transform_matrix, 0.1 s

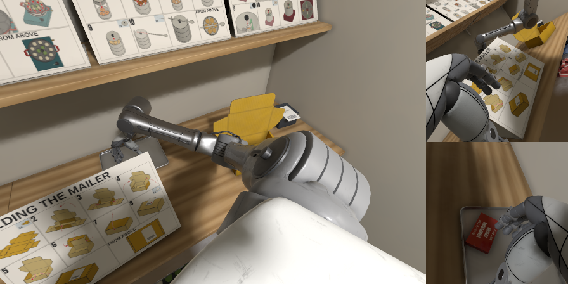R 657 -270 87, -23 5 -97, 84 51 -17, 94, tips 10 -4 134, 25 106 135, 7 106 135, -12 107 132. L 384 302 227, 11 -41 -91, -23 88 -42, 84, tips 10 0 134, 26 -101 135, 7 -101 135, -11 -44 71. Base. Head -54 46. Camera 102 -65 697, 40 -57 -72, -81 -58 0
right matrix: -0.488 0.842 -0.230 0.657 0.858 0.511 0.051 -0.270 0.161 -0.172 -0.972 0.087; gripper: 0.094; thumb: 0.010 -0.004 0.134; index: 0.025 0.106 0.135; middle: 0.007 0.106 0.135; ring: -0.012 0.107 0.132
left matrix: -0.966 -0.232 0.111 0.384 -0.257 0.876 -0.408 0.302 -0.003 -0.423 -0.906 0.227; gripper: 0.084; thumb: 0.010 0.000 0.134; index: 0.026 -0.101 0.135; middle: 0.007 -0.101 0.135; ring: -0.011 -0.044 0.071
base: 0.000 0.000 0.000
head: -0.949 0.801

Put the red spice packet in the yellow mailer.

right matrix: -0.537 0.796 -0.280 0.682 0.819 0.572 0.052 -0.226 0.202 -0.201 -0.959 0.085; thumb: 0.009 -0.004 0.134; middle: 0.007 0.107 0.135
left matrix: -0.966 -0.231 0.112 0.384 -0.257 0.876 -0.409 0.302 -0.003 -0.424 -0.906 0.227; gripper: 0.085; thumb: 0.010 -0.001 0.134; middle: 0.007 -0.102 0.135; ring: -0.011 -0.043 0.071
head: -0.948 0.800
